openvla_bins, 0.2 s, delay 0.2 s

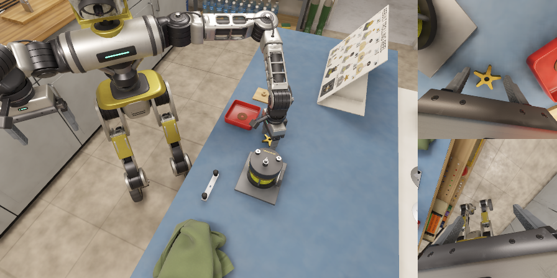R -398 -17 633, 2 61 79, -93 30 -21, 110. L 230 2 975, 2 61 80, -20 -78 60, 75. Base. Camera 793, -2 -61 -79

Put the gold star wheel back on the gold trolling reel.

128 128 128 128 128 128 255 128 128 128 128 128 128 125 128 128 128
